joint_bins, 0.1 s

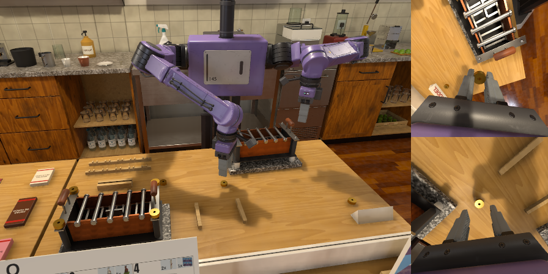R joints 105 14 58 86 87 76 -25, 511 -30 79, 0 0 -100, 92 -38 0, 44. L joints 125 73 64 130 -42 -110 154, 386 263 217, 0 0 -100, -90 43 0, 25. Torso joints 751. Base. Camera 1268 -112 636, -87 1 -49, 2 100 0

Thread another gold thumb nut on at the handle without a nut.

128 128 128 128 128 128 128 120 127 128 128 128 127 129 127 0 128 128 128 128
